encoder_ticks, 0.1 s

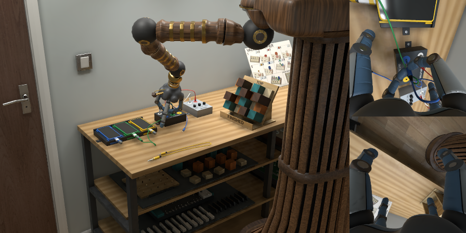R joints 100 83 -89 134 85 -96 -57, 411 -496 283, 0 0 -100, 0 100 0, 195, tips 0 -110 179, 109 0 179, 0 109 179, -109 0 179. L joints 67 94 -128 116 50 -47 -55, 621 425 75, 35 7 -93, 50 83 25, 6, tips 0 12 163, 116 0 177, 0 -13 163, -115 0 177. Torso joints 405. Base. Camera -1331 1165 938, 85 -34 -39, -38 -93 -1
3190,2988,1039,3569,3021,955,1399,195,0,-110,179,109,0,179,0,109,179,-109,0,179,2812,3117,593,3365,2615,1508,1425,6,0,12,163,116,0,177,0,-13,163,-115,0,177,405,0,0,2048

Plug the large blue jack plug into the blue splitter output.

3190,2988,1039,3569,3021,955,1399,195,0,-110,179,109,0,179,0,109,179,-109,0,179,2812,3117,593,3365,2615,1508,1425,0,0,4,156,116,0,177,0,0,153,-115,0,177,405,0,0,2048
